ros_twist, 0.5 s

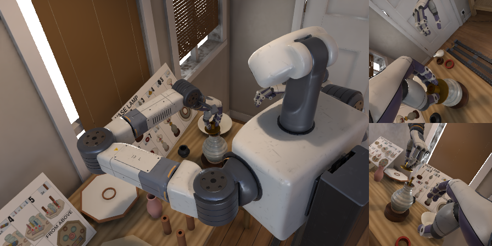R 377 -307 228, 19 55 -81, 57 61 55, 62, tips 15 8 124, 24 85 126, 6 86 125, -10 40 66, -22 39 59. L 422 -70 261, 0 0 -100, -13 99 0, 14, tips 14 -27 124, 24 -56 126, 6 -57 125, -10 -42 56, -22 -42 51. Base. Camera -247 485 1066, 62 -40 -67, -61 -79 -9

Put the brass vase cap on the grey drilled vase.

right_twist: {linear: {x: 0.000, y: 0.000, z: 0.000}, angular: {x: 0.00, y: 0.00, z: 0.00}}
right_gripper: {position: 0.062}
right_thumb: {thumb_x: 0.000, thumb_y: 0.000, thumb_z: 0.000}
right_index: {index_x: 0.000, index_y: 0.000, index_z: 0.000}
right_middle: {middle_x: 0.000, middle_y: 0.000, middle_z: 0.000}
right_ring: {ring_x: 0.000, ring_y: 0.000, ring_z: 0.000}
right_little: {little_x: 0.000, little_y: 0.000, little_z: 0.000}
left_twist: {linear: {x: 0.037, y: -0.039, z: -0.019}, angular: {x: -0.01, y: 0.02, z: -0.05}}
left_gripper: {position: 0.000}
left_thumb: {thumb_x: 0.000, thumb_y: 0.000, thumb_z: 0.000}
left_index: {index_x: 0.000, index_y: 0.000, index_z: 0.000}
left_middle: {middle_x: 0.000, middle_y: 0.000, middle_z: 0.000}
left_ring: {ring_x: 0.000, ring_y: 0.000, ring_z: 0.000}
left_little: {little_x: 0.000, little_y: 0.000, little_z: 0.000}
cmd_vel: {linear: {x: 0.000, y: 0.000}, angular: {z: 0.000}}
